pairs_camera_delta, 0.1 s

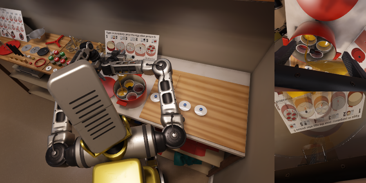R -96 -245 1000, 28 -59 75, -96 -15 24, 22. L -193 -127 1063, 46 60 65, 31 -80 52, 110. Base. Camera 964, -12 -58 -81

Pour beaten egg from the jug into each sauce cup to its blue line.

R: position x=+0 y=+0 z=+0 rotation rx=-0.4 ry=+0.4 rz=+0.4 grip=-22 | L: position x=+0 y=+0 z=+0 | base forward=+0 left=+0 turn_left=+0.0
